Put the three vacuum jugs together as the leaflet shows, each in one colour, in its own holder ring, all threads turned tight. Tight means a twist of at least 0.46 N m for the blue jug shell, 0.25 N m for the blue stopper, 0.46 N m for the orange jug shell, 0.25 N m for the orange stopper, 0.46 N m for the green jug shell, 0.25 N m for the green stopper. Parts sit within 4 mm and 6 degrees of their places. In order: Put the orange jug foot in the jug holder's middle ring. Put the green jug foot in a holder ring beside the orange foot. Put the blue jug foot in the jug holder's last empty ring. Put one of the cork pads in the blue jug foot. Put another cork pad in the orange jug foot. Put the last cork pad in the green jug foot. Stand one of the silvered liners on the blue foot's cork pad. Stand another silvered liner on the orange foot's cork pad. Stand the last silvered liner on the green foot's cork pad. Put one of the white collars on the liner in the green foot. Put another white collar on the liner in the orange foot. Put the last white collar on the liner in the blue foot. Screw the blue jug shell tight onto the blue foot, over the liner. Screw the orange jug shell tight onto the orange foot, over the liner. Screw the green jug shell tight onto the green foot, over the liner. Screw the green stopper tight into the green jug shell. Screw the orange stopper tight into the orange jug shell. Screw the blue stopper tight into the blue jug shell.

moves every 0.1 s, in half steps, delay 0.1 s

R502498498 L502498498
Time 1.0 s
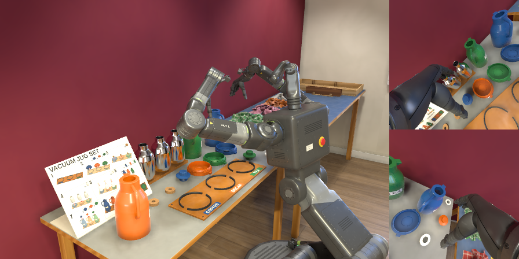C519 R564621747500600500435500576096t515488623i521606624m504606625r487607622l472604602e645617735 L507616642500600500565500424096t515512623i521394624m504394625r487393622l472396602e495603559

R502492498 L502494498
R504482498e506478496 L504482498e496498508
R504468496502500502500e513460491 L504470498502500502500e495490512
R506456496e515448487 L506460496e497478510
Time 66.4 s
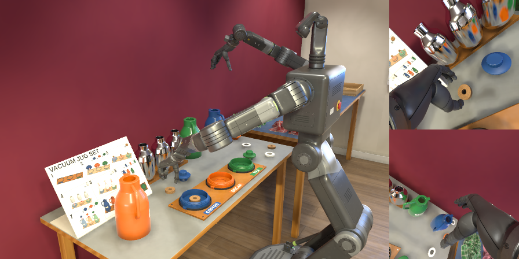C519 R536573721500600500419500558096t515488623i521606624m504606625r487607622l472604602e626560720 L466686604500600500581500442055t515488624i524419625m506418625r490459566l479461560e518604526

L502522502t500505500i500494500m500495500
L502532500
L500536500
L500536500
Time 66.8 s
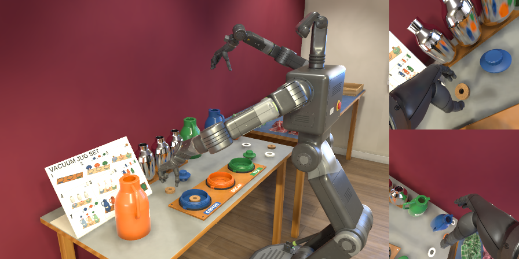C519 R536573721500600500419500558096t515488623i521606624m504606625r487607622l472604602e626560720 L466692605500600500581500442065t515493624i524413625m506413625r490459566l479461560e518606528

L502532502500502500500
L502524500
L502518500
L502510498
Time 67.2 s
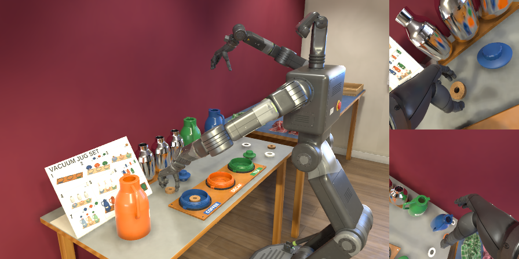C519 R536573721500600500419500558096t515488623i521606624m504606625r487607622l472604602e626560720 L466698605500600500581500441065t515493624i524413625m506413625r490459566l479461560e519610531

hold
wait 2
Lt500494500i500505500m500505500
hold
Lt500494500i500505500m500505500
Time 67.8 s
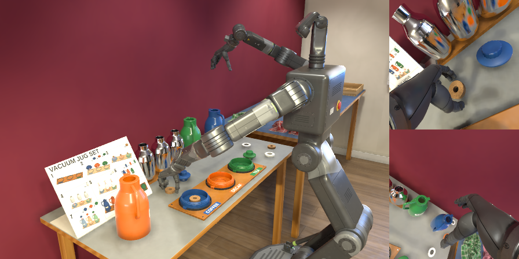C519 R536573721500600500419500558096t515488623i521606624m504606625r487607622l472604602e626560720 L466699605500600500581500441064t515492624i524414625m506414625r490459566l479461560e519611531

Lt500495500i500505500m500505500
Lt500496500i500505500m500505500
Lt500496500i500505500m500505500
Lt500497500i500505500m500505500
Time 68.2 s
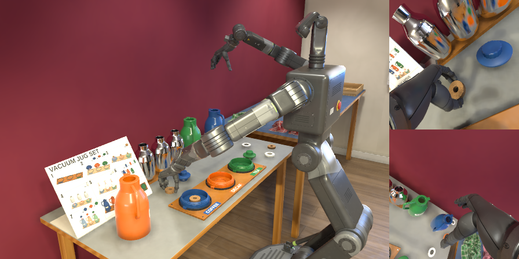C519 R536573721500600500419500558096t515488623i521606624m504606625r487607622l472604602e626560720 L466699605500600500581500441049t515485624i524421625m506421625r490459566l479461560e519611531

Lt500496500i500505500m500505500
Lt500501500i500505500m500500499
Lt500497500i500501500m500501499
Lt500492499i499502500m500503499r500500497l500500498
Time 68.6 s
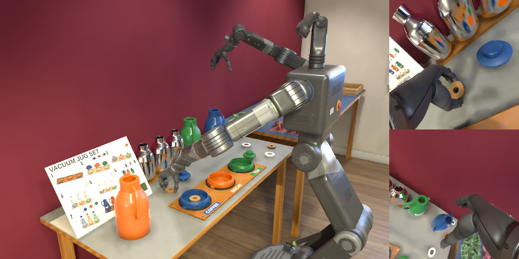C519 R536573721500600500419500558096t515488623i521606624m504606625r487607622l472604602e626560720 L466699605500600500581500441045t515485624i524426626m506424625r490459566l479461560e519611531

Lt500491499
Li500503499m500504499r500500497l501500497
Li500504499m500505499r500500497l501500497
hold
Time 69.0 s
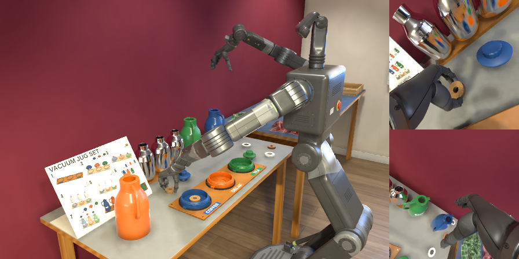C519 R536573721500600500419500558096t515488623i521606624m504606625r487607622l472604602e626560720 L466699605500600500581500441044t515483624i524425625m506424625r490459563l479461557e519611531

Lr500500497l500500498
Lt501492499r500500497l500500498
L502496500
L502482500
L506466502r500499499l500499499
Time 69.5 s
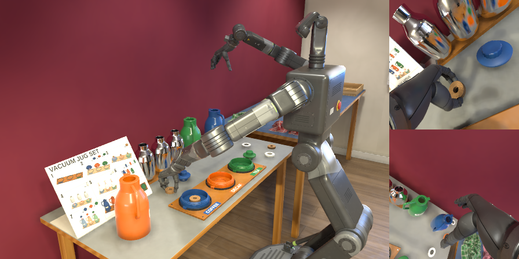C519 R536573721500600500419500558096t515488623i521606624m504606625r487607622l472604602e626560720 L466699605500600500581500441044t515483624i524425625m506425625r490460559l479461554e519611531

L526450506500504500500
L553444511500510500500
L581446519500516500500r500499499l500499499e502474468
L603454524500522500500e504478470
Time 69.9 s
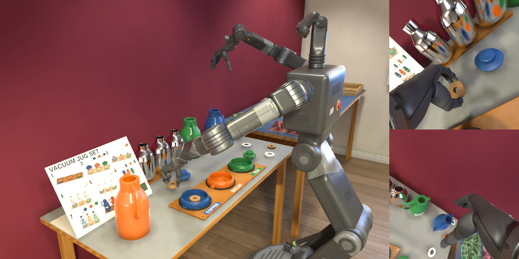C519 R536573721500600500419500558096t515488623i521606624m504606625r487607622l472604602e626560720 L471691606500600500579500439044t515483624i524425625m506425625r490459558l478460553e519607527

L615460527500526500500e503484476
L615466527500530500500
L615468527500532500500
L619474527498532498500
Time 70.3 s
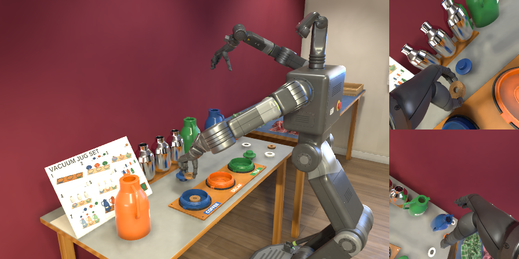C519 R536573721500600500419500558096t515488623i521606624m504606625r487607622l472604602e626560720 L493682611499600500567501426044t516483624i524425625m506425625r490458558l478459552e520603521

L621482528498530498500
L617492527500528498500
L603512524500522500500
L581530519500518500500
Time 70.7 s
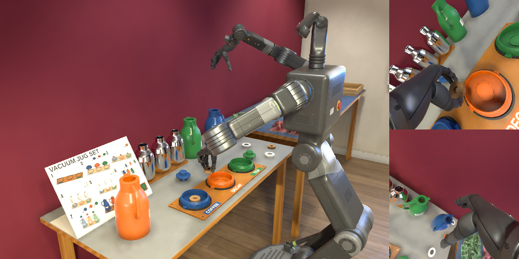C519 R536573721500600500419500558096t515488623i521606624m504606625r487607622l472604602e626560720 L517679617500600500550500413044t516483624i524425625m506425625r490458558l478459552e521605522

L551538511500512498500
L524534505500508498500
L508522500e501506508
Le500500504
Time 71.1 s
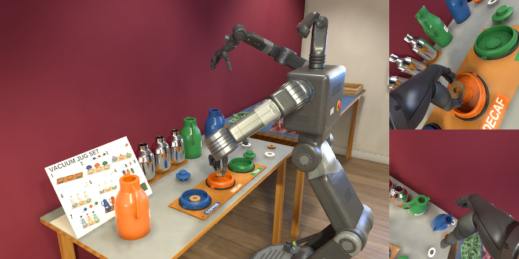C519 R536573721500600500419500558096t515488623i521606624m504606625r487607622l472604602e626560720 L528686620500600499541499409044t516483624i524425625m506425625r490458558l478459552e522611525

hold
hold
hold
hold
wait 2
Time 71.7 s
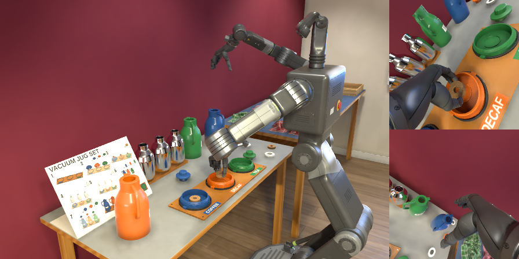C519 R536573721500600500419500558096t515488623i521606624m504606625r487607622l472604602e626560720 L528687620500600500541499409044t516483624i524425625m506425625r490458558l478459552e522611525

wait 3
L500512500
L500524500
L502532500
L502530500
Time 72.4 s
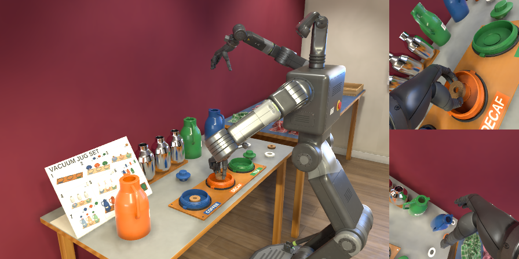C519 R536573721500600500419500558096t515488623i521606624m504606625r487607622l472604602e626560720 L528690620500600499541499409044t516483624i524425625m506425625r490458558l478459552e522613526

L500526498
L500518498
L502508500
hold
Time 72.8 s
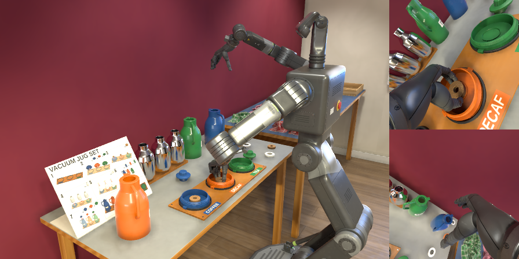C519 R536573721500600500419500558096t515488623i521606624m504606625r487607622l472604602e626560720 L528696620500600500541499409044t516483624i524425625m506425625r490458558l478459552e523615527

hold
Lt499492499
hold
hold
Lt500496500i500502500m500502500
